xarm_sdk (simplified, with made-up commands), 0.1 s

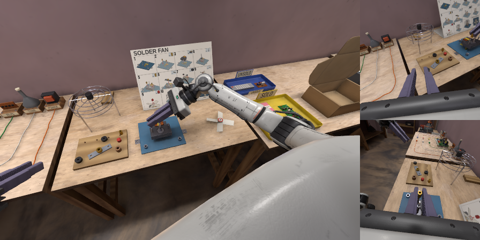R 540 -134 116, 23 79 -56, 96 -28 0, 12. L 523 246 146, 69 -44 -57, -54 -84 0, 24. Base. Head -30 48. Camera 138 -39 566, 58 -34 -74, -50 -87 0
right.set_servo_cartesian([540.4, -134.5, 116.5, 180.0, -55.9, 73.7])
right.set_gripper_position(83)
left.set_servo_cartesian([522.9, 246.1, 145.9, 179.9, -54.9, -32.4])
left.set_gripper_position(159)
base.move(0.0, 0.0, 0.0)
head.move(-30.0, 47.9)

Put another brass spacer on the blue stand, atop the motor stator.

right.set_servo_cartesian([540.5, -134.3, 107.3, 179.9, -55.9, 73.7])
right.set_gripper_position(60)
left.set_servo_cartesian([522.5, 246.1, 146.3, 179.9, -54.9, -32.4])
base.move(0.1, 0.1, 0.0)
